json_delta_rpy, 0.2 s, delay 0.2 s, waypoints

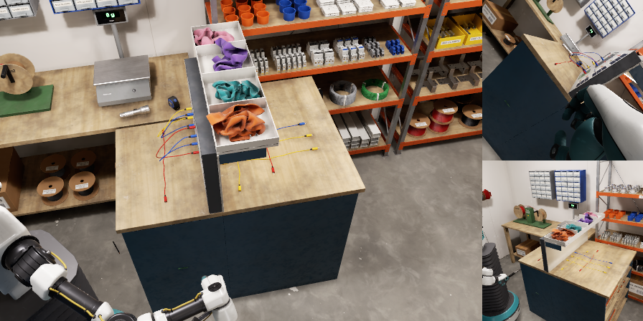R 401 -544 139, 30 22 -93, 33 89 32, 8, tips 18 31 106, 18 63 107, 7 43 74, -10 40 66, -21 39 59. Base. Camera -108 -1169 1691, 50 45 -73, 64 -76 -3

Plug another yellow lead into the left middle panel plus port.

{"arm": {"position": {"x": -0.4, "y": -0.4, "z": 0.1}, "thumb": {"thumb_x": -0.1, "thumb_y": -0.2, "thumb_z": 0.0}, "index": {"index_x": 0.2, "index_y": -1.3, "index_z": -0.5}, "middle": {"middle_x": 0.0, "middle_y": 0.1, "middle_z": -0.5}, "ring": {"ring_x": 0.0, "ring_y": 0.0, "ring_z": -0.5}, "little": {"little_x": 0.2, "little_y": -0.1, "little_z": 0.0}}, "base": {"forward": 15.6, "left": -79.6, "turn_left": 6.9}}
